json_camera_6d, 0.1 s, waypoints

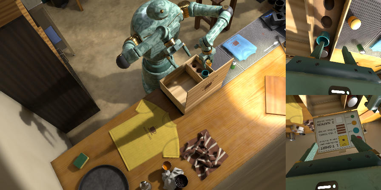R 242 -213 1470, 60 75 29, 73 -66 19, 109. L 463 -222 1693, 27 57 78, 80 -58 15, 59. Base. Camera 1650, -15 -43 -89
{"right": {"position": [0.242, -0.213, 1.470], "rotation": [-0.331, -0.098, 0.939, 0.730, -0.657, 0.189], "gripper": 0.109}, "left": {"position": [0.463, -0.222, 1.693], "rotation": [-0.534, -0.582, 0.614, 0.802, -0.579, 0.148], "gripper": 0.059}, "base": [0.000, 0.000, 0.000]}

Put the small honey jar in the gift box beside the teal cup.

{"right": {"position": [0.242, -0.214, 1.470], "rotation": [-0.318, -0.097, 0.943, 0.739, -0.649, 0.183], "gripper": 0.109}, "left": {"position": [0.469, -0.241, 1.703], "rotation": [-0.530, -0.587, 0.611, 0.803, -0.578, 0.141], "gripper": 0.059}, "base": [0.000, 0.000, -0.001]}
